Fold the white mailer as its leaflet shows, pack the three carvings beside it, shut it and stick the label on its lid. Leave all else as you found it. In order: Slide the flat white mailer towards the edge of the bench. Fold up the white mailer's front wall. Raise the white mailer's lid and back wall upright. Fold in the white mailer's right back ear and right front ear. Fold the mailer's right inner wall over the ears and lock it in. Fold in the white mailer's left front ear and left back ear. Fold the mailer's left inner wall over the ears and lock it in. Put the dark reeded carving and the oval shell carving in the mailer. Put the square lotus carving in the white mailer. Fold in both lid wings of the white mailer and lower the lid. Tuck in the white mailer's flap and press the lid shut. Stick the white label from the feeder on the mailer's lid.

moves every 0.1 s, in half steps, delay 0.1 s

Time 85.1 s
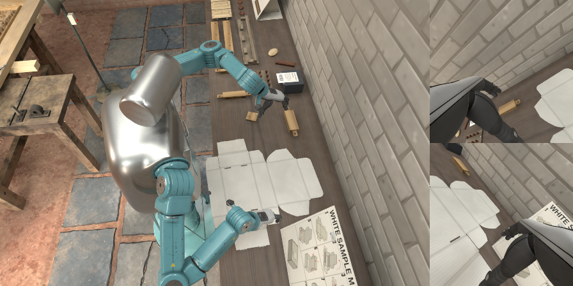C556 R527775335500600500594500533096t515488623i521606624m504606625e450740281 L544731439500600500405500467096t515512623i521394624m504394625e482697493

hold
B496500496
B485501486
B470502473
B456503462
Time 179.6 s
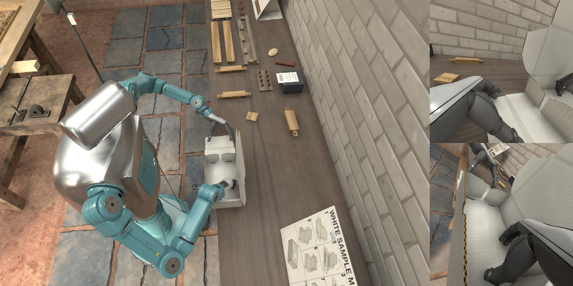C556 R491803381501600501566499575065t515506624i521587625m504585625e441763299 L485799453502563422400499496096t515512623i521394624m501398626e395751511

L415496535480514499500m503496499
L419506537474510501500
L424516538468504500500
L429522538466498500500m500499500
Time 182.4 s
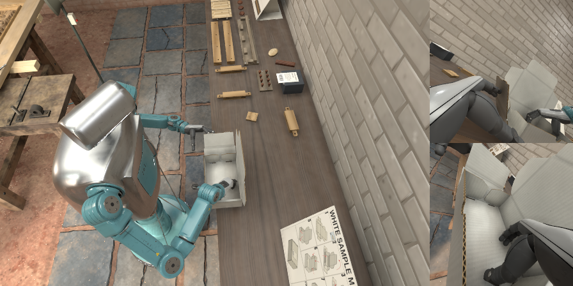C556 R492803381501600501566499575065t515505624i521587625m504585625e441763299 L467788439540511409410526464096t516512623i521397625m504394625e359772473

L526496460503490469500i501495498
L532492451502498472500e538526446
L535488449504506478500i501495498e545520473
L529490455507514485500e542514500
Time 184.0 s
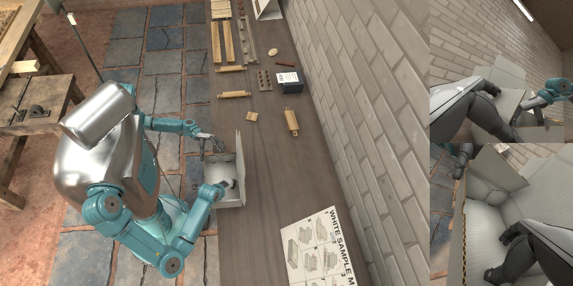C556 R492803381501600501566499575065t515505624i521586625m504585625e441763299 L476784420520526405419558499096t516512623i521394624m503392625e378779472

L506504481530516515500
L506508481530514518500
L506510484531510520500m500503501
L504512485531506520500t499499500
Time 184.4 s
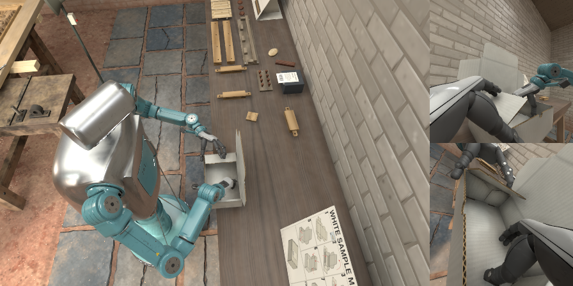C556 R492803381501600501566499575065t515505624i521586625m504585625e441763299 L477786417506547412414547519096t515513623i521394624m505392625e386773487

L504512488531504520500
L501512492533504519500m500503500
L501512494533502516500m500503500e545468529
L499512496536502514500
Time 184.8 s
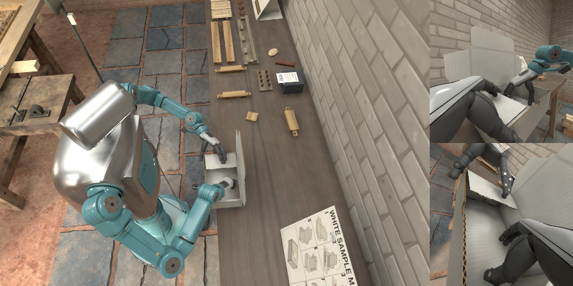C556 R492803381501600501566499575065t515505624i521586625m504585625e441763299 L476788415497566425410530531096t515512623i521394624m505393625e397763500

L500512497537504511500t501500500m499503501
L502510503533508506500m499503501
L503510508532512500500
L504510509532518497500
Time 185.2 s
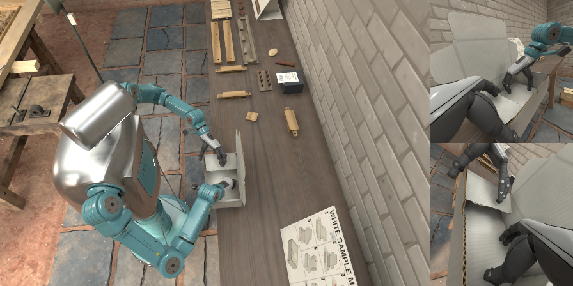C556 R492803381501600501566499575065t515505624i521587625m504585625e441763299 L476791416490582444410517540096t515512623i521394624m505394625e404762500

L504508509530520494500m498503500
L506506508528522490500
L507506507526522489500
L512508506526514489500m498504501
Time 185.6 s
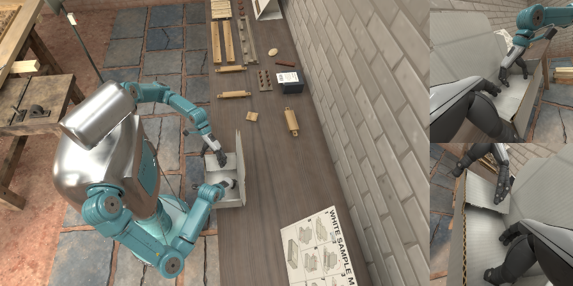C556 R492803381501600501566499575065t515505624i521587625m504585625e441763299 L477792418489593464418512557096t516512623i521394624m505393625e411759501

L518510505525506490500
L523512501525494494500
L525512497523486498500m498501500
L518508497514488500500
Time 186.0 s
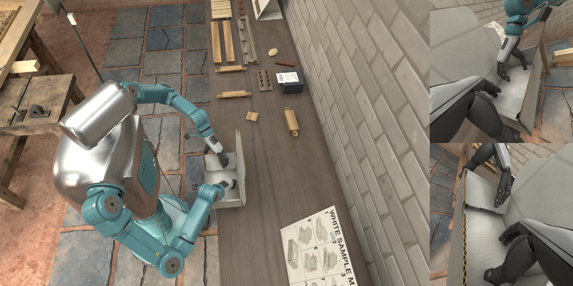C556 R492803381501600501566499575065t515505624i521587625m504585625e441763299 L480795419494598482420506560096t516512623i521394624m504396626e417760498

Lm498500500
Lm498499500
hold
hold
L504502499507504495500t499491502i500503501m500504500
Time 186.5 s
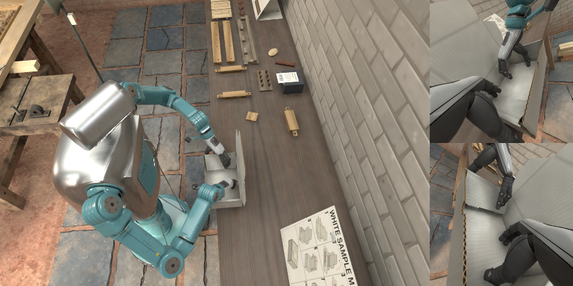C556 R492803381501600501566499575065t515505624i521587625m504585625e441763299 L482795419495599486418504557096t516512623i521394624m504395625e419761495

L506502501512510489500t499489502i500504502m500505500
L506502498515512487500
L506502498518512487500t500495500i500504501m500499500
L506502498516512489500t500497500i500503500
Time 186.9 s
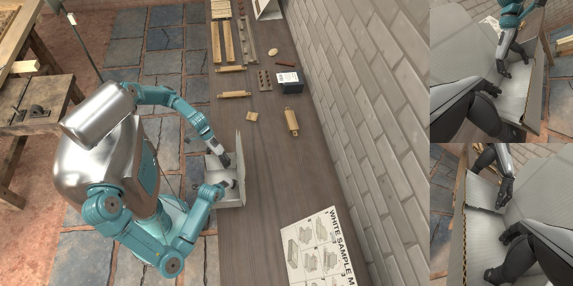C556 R492803381501600501566499575065t515505624i521587625m504585625e441763299 L482795419501600493422505562090t515503625i521398625m504397625e420761495

L506504498516514489500t500497499i500501499
L505504497515516487500t500496500i500498499
L507504495514518485500t500495500
L508506497513518484500t500494500i500492498
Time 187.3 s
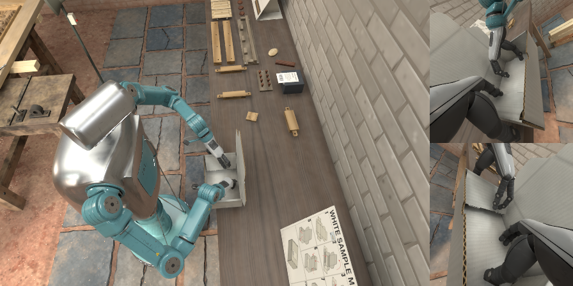C556 R492803381501600501566499575065t515505624i521587625m504585625e441763299 L484795419511599504429505571084t515498624i521405627m504395625e422760494

L506506498512520486500
L506504498512520486500t500495500i500493498
L506504498511520485500t500495500
L506506498511520485500
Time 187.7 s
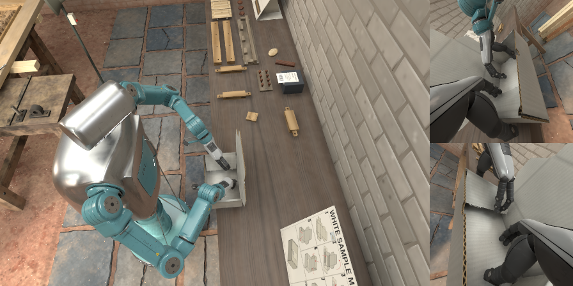C556 R492803381501600501566499575065t515505624i521587625m504585625e441763299 L485796419523597511441505580081t515492624i521397625m504395625e423759494

L504506499508522484500t500496500
L506506501508524484500t500496500
L504506499508526484500t500495500
L504508499507526485500t500495500
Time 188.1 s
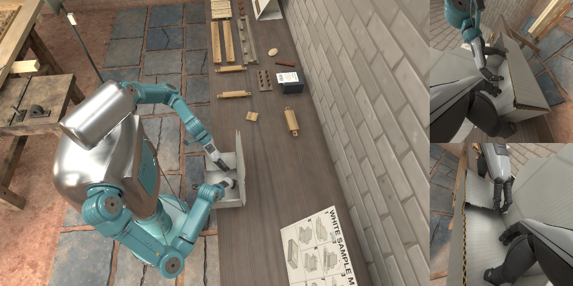C556 R492803381501600501566499575065t515505624i521587625m504585625e441763299 L486797419537592513455506589077t515487624i521396625m504395625e422758496

L506508501507524485500t500495500
L504506499506522488500t500496500
L504506499507520493500t500501500m500501500
L507506500507518493500t500489498i500508502m500506501
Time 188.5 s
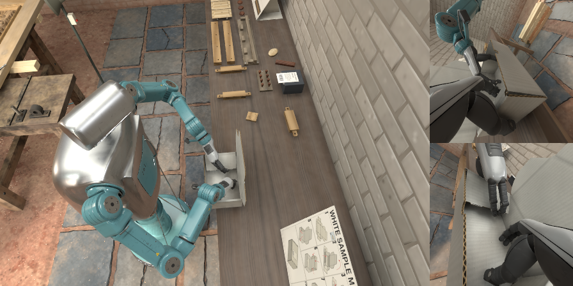C556 R492803381501600501566499575065t515505624i521587625m504585625e441763299 L487797419548587510472505596073t515483624i521396625m504395625e422755499

L507506500507518493500t501477495i500517504m500510501
L506506501506518491500t502468491i499522504m500512501
L506506498504518492500
L504504495502512496500t502470490i499517500m500508499
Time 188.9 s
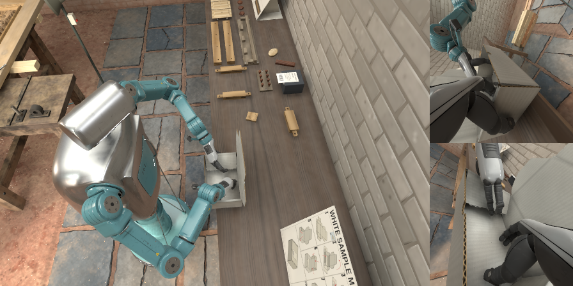C556 R492803381501600500566499575065t515505624i521587625m504585625e441763299 L488799419554584508485500599057t516477623i521406628m504404626e423753500

R496520498500500500500 Lt503473491i500514498m500507499
R496520498 Lt503476492i500511498m500507499
Lt503478492i500509497m500507499
Lt503474491i500516495m500513498
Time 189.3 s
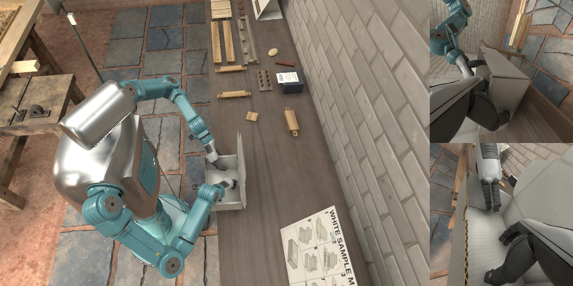C556 R492803381502600500566499575067t513504624i521587625m504585625e441763299 L489799420556582506490499600030t516462621i521421627m504413625e424752501

Lt502476492
Li500517496
hold
L500504493500502500500t502478490
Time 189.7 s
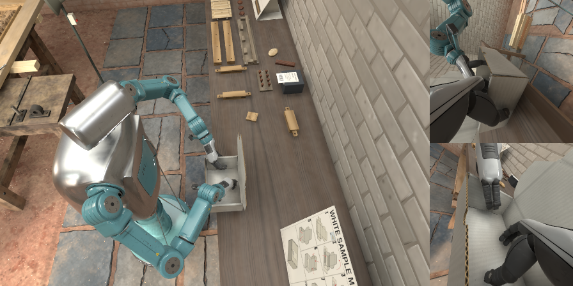C556 R492803381502600500566499575067t513504624i521587625m504586625e441763299 L489799420556582506490499600020t516458622i521423625m504424624e424752501

L499506496
L499508498501500502500
L500510500
L500510500501500502500
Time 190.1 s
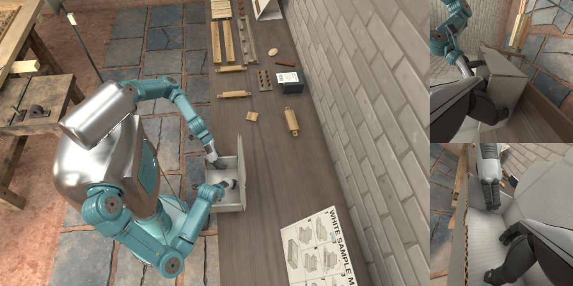C556 R492803381502600500566499575067t514504624i521587625m504586625e441763299 L489799420557582506491499600019t515457622i520422625m504424624e424752501

L500512503504500502500m500503500
L500514503t502480491i500517497
L501516504t503479491i500520496m500506499
L499518506
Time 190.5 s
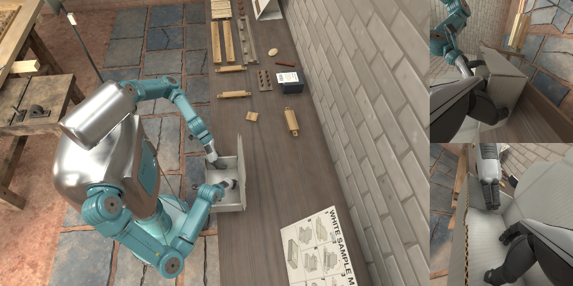C556 R492803381501600500566499575067t514504624i521587625m504586625e441763299 L489799420557582507491498600019t515456622i520422625m504423624e424752501

L500520507504500502500
L500522507505500504500
L500522510
L500522510506498505500
